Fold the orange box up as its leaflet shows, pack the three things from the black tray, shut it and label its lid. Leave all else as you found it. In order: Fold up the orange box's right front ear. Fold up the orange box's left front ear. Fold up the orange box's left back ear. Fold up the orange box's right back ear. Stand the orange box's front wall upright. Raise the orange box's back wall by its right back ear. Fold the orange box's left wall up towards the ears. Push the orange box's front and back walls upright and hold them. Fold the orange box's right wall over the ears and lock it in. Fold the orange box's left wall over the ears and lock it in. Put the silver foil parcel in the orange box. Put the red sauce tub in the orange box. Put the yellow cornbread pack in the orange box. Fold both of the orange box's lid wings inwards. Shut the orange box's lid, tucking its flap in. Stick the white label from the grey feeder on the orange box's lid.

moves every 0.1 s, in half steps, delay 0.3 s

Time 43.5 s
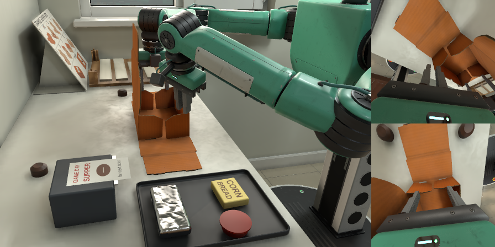C526 R480585491501600501598499521072e515539577 L503575431505595530434481572014e574552367

L486568397478526505500
L487570416486510502500
L491558439491504500500
L494532466
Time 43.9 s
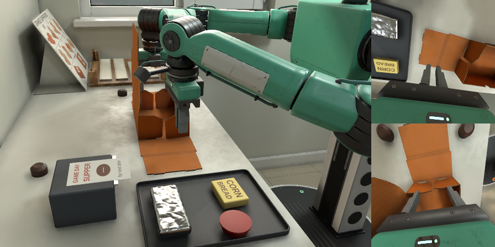C526 R480585491500600501598499521072e515539577 L501581409500600508476492597014e580549362

L497514488497500499500
L499504498
hold
hold
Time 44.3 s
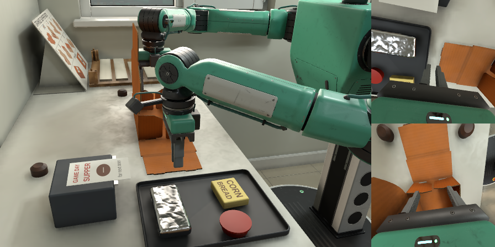C526 R480585491501600501598499521072e515539577 L499592395500600501480499598014e584552359

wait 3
L497500503
L498500505
hold
hold
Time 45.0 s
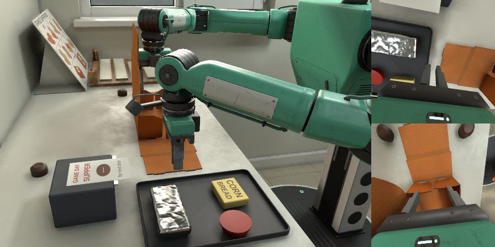C526 R480585491500600501598499521072e515539577 L499593395500600500480500598014e584553359

hold
R496532502 L500512504500500500486
L500524509
L500530509
L498530505
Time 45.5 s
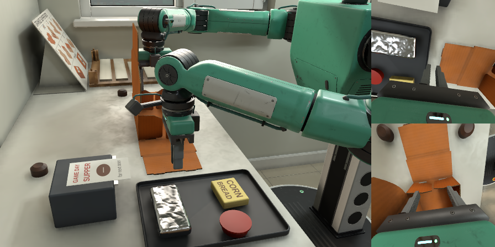C526 R480585491501600501598499521072e515539577 L499593395500600500480500598014e584553359

L497532503
L497532503
L497520508
L497512512
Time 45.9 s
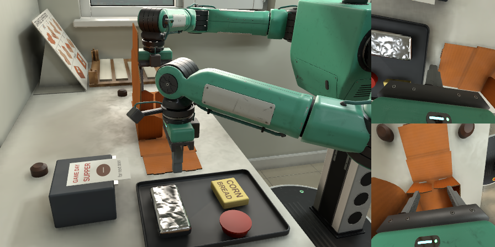C526 R480585491501600501598499521072e515539577 L499598397500600500480500598000e584555360

L497512519
L494510522501500502500
L495500519497500514500
L496490515498500529500
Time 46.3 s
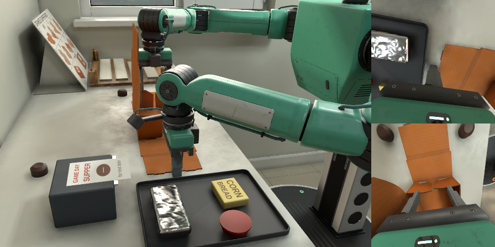C526 R480585491500600501598499521072e515539576 L499601397500600500480500598000e584556360

L497478514510500544500
L498468516522498551500
L496466521533494551500
L496466526540494546500
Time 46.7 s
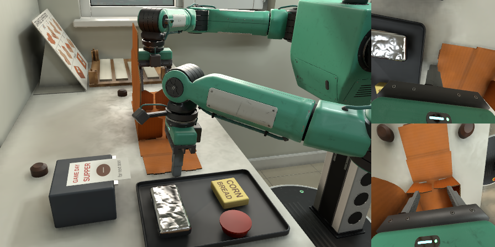C526 R480585491500600501598499521072e515539577 L498601398490599497480501598000e586557358

L495468533543496529500
L493472540543502508500
L489476549534512483500
L488480551522518466500
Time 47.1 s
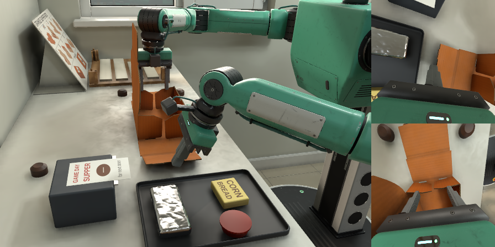C526 R480585491500600501598500521072e515539577 L498594400455588515480474595000e603560349

L488474551511520460500
L490468548502520460500
L491460545496516467500
L492456543491512475500
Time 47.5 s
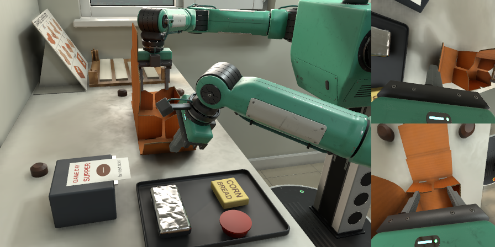C526 R480585491500600501598499521072e515539577 L496589408464585538482454587000e600561351

L490454548490506487500
L489460551490502493500
L492476536
hold
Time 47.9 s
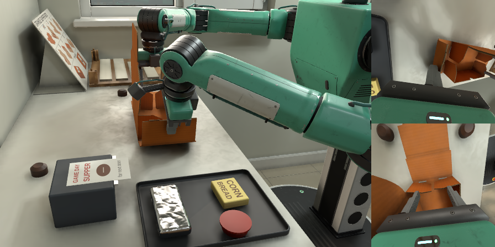C526 R480585491501600501598499521073e515539576 L495581417490591539482460590000e583555360

hold
L498500501
L497500503500500500540e500496500
L496498511503500501540e498494501
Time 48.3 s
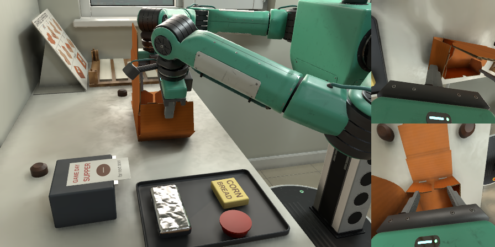C526 R480585491500600500598499521072e515539576 L494575424493593535482464592000e577552364

L492498521507498501540
L489502549514500503532
L486506574519502503500
L484508579519502505500
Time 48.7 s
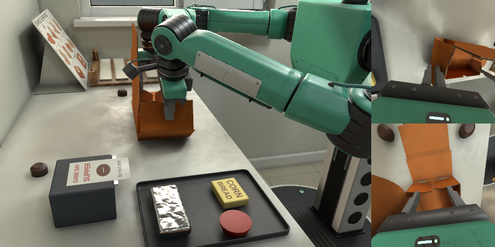C526 R480585492500600501598499521072e515539577 L494575423493593536481464591020e577550364

L485512590519502505500
L485520592
L489516559500500500500
L495522533488500499500
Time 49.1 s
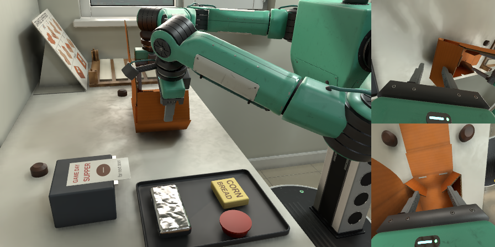C526 R479585493500600503598500520073e516538577 L492574429490589545481454587049e576553365

L497532519476500495500
L497540514464500494500
L497542514457500492500
L496544511457500497500
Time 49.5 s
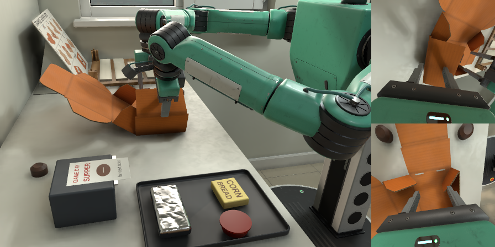C526 R480586492503600502598496521072e515539576 L489578444490588546483453586052e570556371

L492556506457498501500
L485574505460498509500
L478590499463498516500
R489508500499500498500 L489508500499500498500 B500500500
